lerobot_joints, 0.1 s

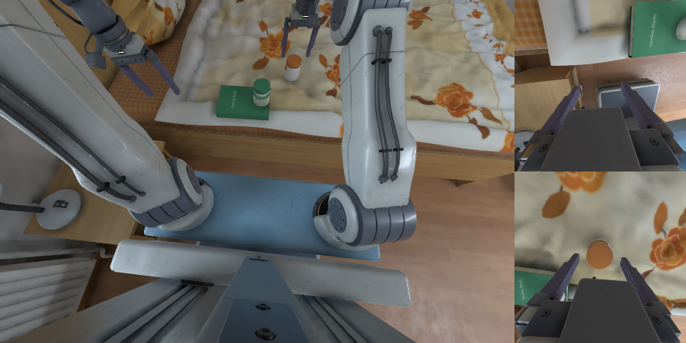R joints -11 55 49 0 72 5, 866 -70 157, 7 1 -100, 11 -99 0, 80. L joints 31 12 115 10 59 -35, 589 327 204, 1 -17 -98, 3 -98 17, 80. Torso joints 340. Camera 216 6 590, 36 4 -93, 10 -99 0
{"right_j1.pos": -11.3, "right_j2.pos": 54.9, "right_j3.pos": 48.8, "right_j4.pos": -0.5, "right_j5.pos": 72.4, "right_j6.pos": 5.4, "right_grip.pos": 100, "left_j1.pos": 30.9, "left_j2.pos": 12.0, "left_j3.pos": 114.6, "left_j4.pos": 10.2, "left_j5.pos": 58.7, "left_j6.pos": -34.9, "left_grip.pos": 100, "t1.pos": 339.6}

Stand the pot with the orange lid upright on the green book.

{"right_j1.pos": -11.3, "right_j2.pos": 55.1, "right_j3.pos": 49.2, "right_j4.pos": -0.5, "right_j5.pos": 71.9, "right_j6.pos": 5.4, "right_grip.pos": 100, "left_j1.pos": 30.9, "left_j2.pos": 12.0, "left_j3.pos": 114.6, "left_j4.pos": 10.2, "left_j5.pos": 58.7, "left_j6.pos": -34.9, "left_grip.pos": 100, "t1.pos": 339.5}
